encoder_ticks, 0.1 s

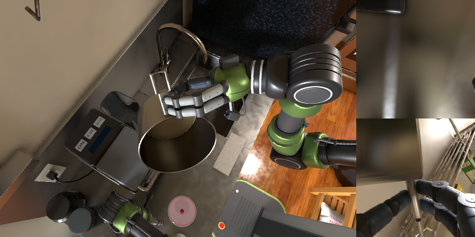R joints -6 27 137 9 -96 -64, 605 -49 617, 64 77 0, -63 52 58, 4, tips 0 -12 144, 12 7 145, -12 9 146. L joints 0 39 37 0 -116 0, 600 221 44, 0 0 -100, -100 0 0, 126, tips 0 75 145, 12 -74 147, -12 -74 147. Torso joints 816. Camera 513 70 929, 19 -29 -94, -86 -50 -2
1977,2355,3607,2155,956,1319,4,0,-12,144,12,7,145,-12,9,146,2048,2490,2470,2048,730,2048,126,0,75,145,12,-74,147,-12,-74,147,816

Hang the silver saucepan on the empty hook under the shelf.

1918,2445,3537,2048,1013,1248,0,0,15,129,12,-11,136,-12,-15,133,2048,2488,2474,2048,728,2048,126,0,75,145,12,-74,147,-12,-74,147,816
